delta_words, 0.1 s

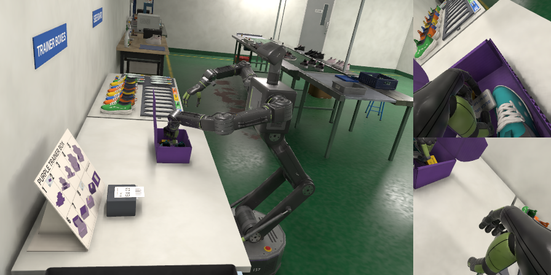R -16 673 2111, -3 100 -2, -92 -4 -39, 57, tips 15 11 124, 21 83 125, 4 83 125, -13 83 121, -28 86 109. L -96 794 1752, 1 100 0, 23 0 -97, 18, tips 17 -24 107, 17 -68 108, 7 -45 65, -10 -42 57, -22 -41 53. Base. Camera 839, 5 39 92, 99 -12 0

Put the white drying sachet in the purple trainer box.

R right 0 close 1t500500500i500500500m500501500r500500500l500499500 L up 1 near 1 tipaway 0 close 15t500498499i500505499m500500500r500500500l501500501 B500500500
